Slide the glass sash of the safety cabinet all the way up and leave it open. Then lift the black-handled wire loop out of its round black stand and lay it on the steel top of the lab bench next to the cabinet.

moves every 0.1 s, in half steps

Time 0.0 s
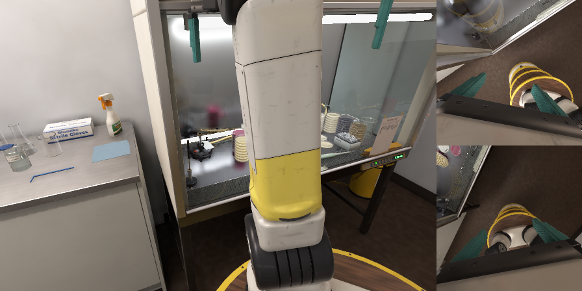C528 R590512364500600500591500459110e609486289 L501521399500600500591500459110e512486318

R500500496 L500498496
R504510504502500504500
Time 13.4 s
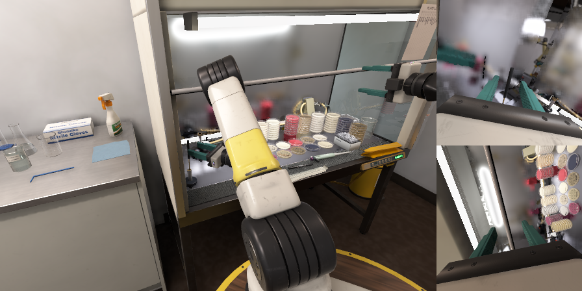C528 R625546451465510593504599490061e630495313 L471615462416505554554490584047e502532397

L466500520500500500475
L472500517
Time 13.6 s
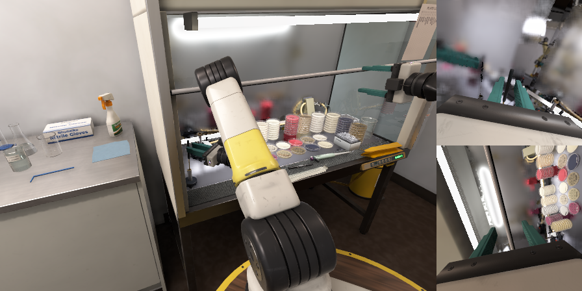C528 R625546451465510593504599490061e630495313 L467615464416505554554490584025e501533397

L479500512
L489498505
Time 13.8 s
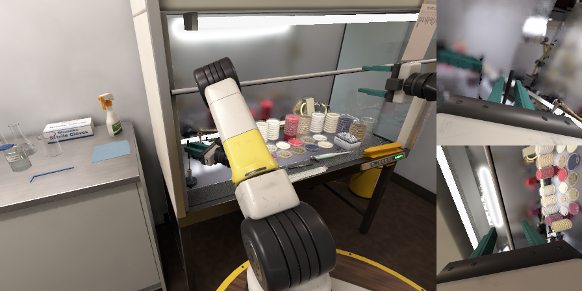C528 R625546451465510593504599490061e630495313 L465616466416505554554490584025e500533397

L498498500
hold
L502498498500500500475
hold
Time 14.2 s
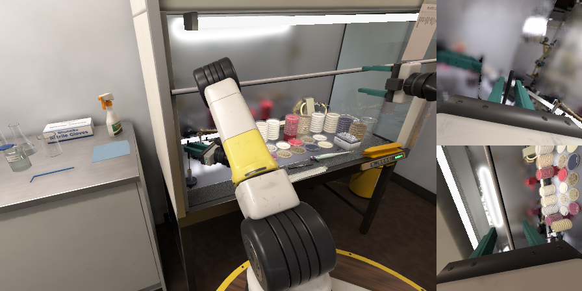C528 R625546451465510593504599490061e630495313 L466616466416505554554490584025e499533397

hold
hold
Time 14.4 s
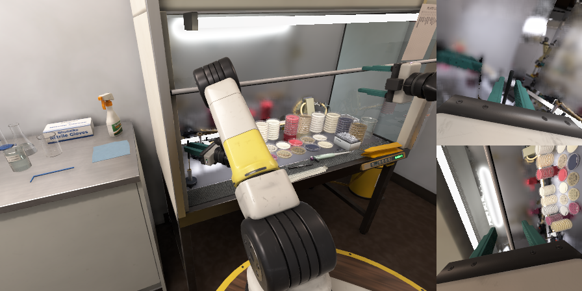C528 R625546451465510593504599490061e630495313 L466616466416505554554490584018e500533397

hold
hold
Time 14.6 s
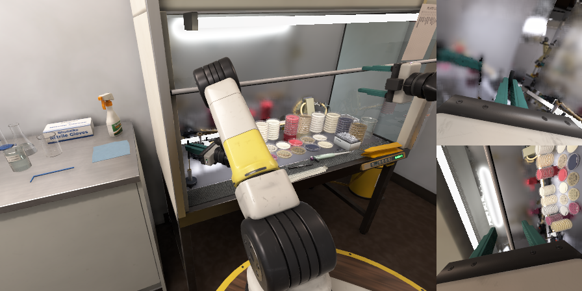C528 R625546451465510593504599490061e630495313 L466616466416505554554490584008e500533397

L500496498
L500484496
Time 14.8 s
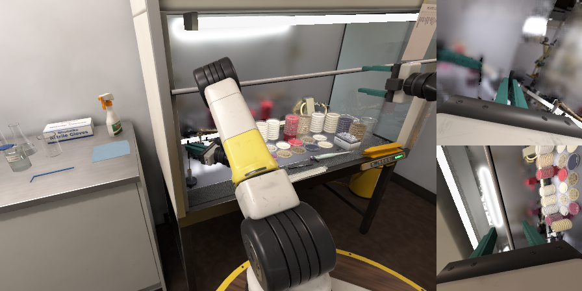C528 R625546451465510593504599490061e630495313 L466615466416505554554490584008e500533397

L501470494
L503456494e496472479
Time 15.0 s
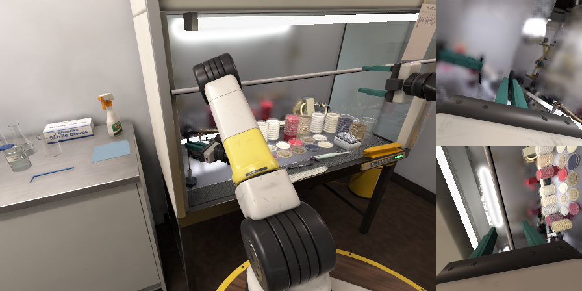C528 R625546451465510593504599490061e630495313 L466611465416505555554490584008e500530395

L503444494
L501438492
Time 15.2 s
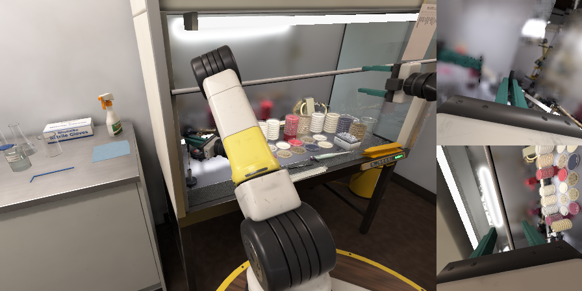C528 R625546451465510593504599490061e630495313 L466605465416506555554490584008e499526392

L501438492
L501448494
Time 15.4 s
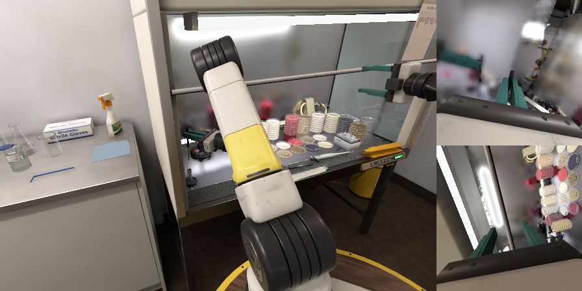C528 R625546451465510593503599490061e630495313 L466598465416505555554490584008e500521388

L501462494
L500478496
